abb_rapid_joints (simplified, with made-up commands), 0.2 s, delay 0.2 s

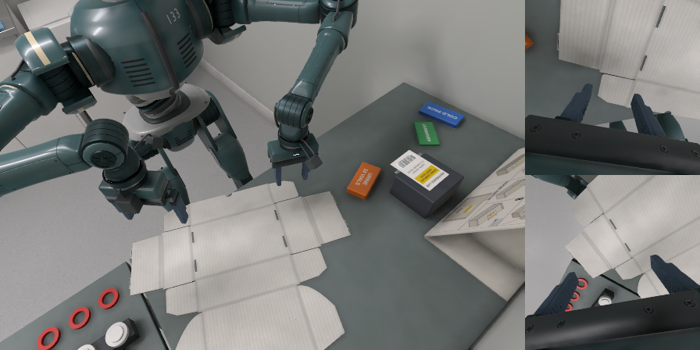R joints 90 53 -85 118 -87 95 -70, 395 -204 191, -2 -1 -100, 71 71 -2, 110. L joints 91 35 -106 102 -90 71 43, 443 118 87, -2 -8 -100, -39 -92 8, 60. Torso joints 379. Base. Camera 832 -184 701, -56 31 -77, 60 79 -11
T_ROB_R: MoveAbsJ [89.9,52.9,-85.0,117.6,-87.1,95.2,-70.2], v10, fine, tool0;
T_ROB_R: g_MoveTo 110.0;
T_ROB_L: MoveAbsJ [90.8,35.3,-105.7,101.8,-89.7,71.4,43.1], v10, fine, tool0;
T_ROB_L: g_MoveTo 59.7;
Set_torso [379.4];
Set_base [0.0,0.0,0.0];

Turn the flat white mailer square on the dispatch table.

T_ROB_R: MoveAbsJ [89.0,53.8,-89.1,112.6,-88.7,91.5,-35.8], v150, fine, tool0;
T_ROB_R: g_MoveTo 70.0;
T_ROB_L: MoveAbsJ [88.9,35.8,-106.5,102.9,-91.2,69.0,42.3], v40, fine, tool0;
Set_torso [372.8];
Set_base [-0.1,0.1,0.0];
